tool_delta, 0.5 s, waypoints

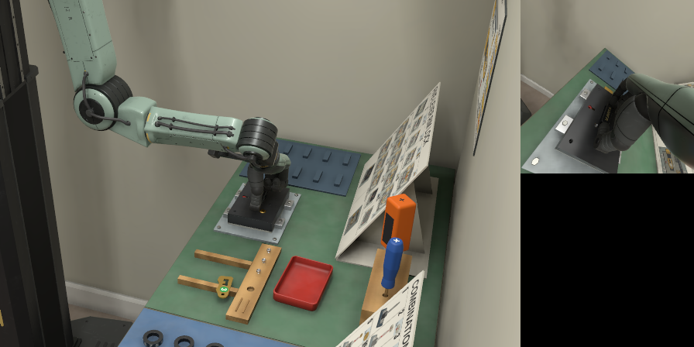R 39 865 1317, 1 100 2, 30 -2 95, 28, tips 22 24 129, 22 89 130, 8 52 89, -13 48 80. Base. Camera 899, 2 52 86, 100 -4 0

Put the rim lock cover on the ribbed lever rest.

R506500497499500500500t500500500i501500500m500500500r500500500 B500500500
